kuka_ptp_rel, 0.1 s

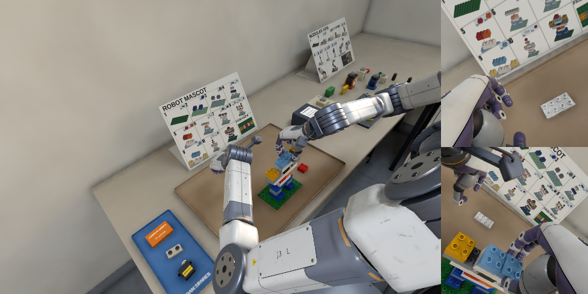R joints 38 28 -72 123 10 -96 76, 427 -44 186, 0 1 -100, 100 -1 0, 26, tips 14 26 124, 24 66 125, 6 67 125, -10 43 56, -22 42 50. L joints 30 27 -51 91 17 -59 54, 577 97 94, 0 -18 -98, -100 1 0, 25, tips 16 -19 109, 16 -75 111, 6 -43 74, -10 -40 65, -21 -39 59. Torso joints 806. Base. Camera 114 480 784, 58 -45 -68, -66 -74 -8

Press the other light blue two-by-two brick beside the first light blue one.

R: PTP_REL {A1 -0.08, A2 -0.06, A3 -0.08, A4 0.27, A5 -0.14, A6 -0.29, A7 0.09}
R: GRIP(10.8)
L: PTP_REL {A1 -0.04, A2 0.05, A3 0.02, A4 0.09, A5 -0.01, A6 -0.01, A7 0.02}
L: GRIP(18.7)
L: SET_thumb({thumb_x 0.9, thumb_y -8.4, thumb_z -3.1})
L: SET_index({index_x 1.2, index_y 8.5, index_z -3.2})
L: SET_middle({middle_x 0.0, middle_y 0.0, middle_z -2.3})
L: SET_ring({ring_x 0.1, ring_y 0.1, ring_z -2.1})
L: SET_little({little_x -0.1, little_y 0.5, little_z -1.9})
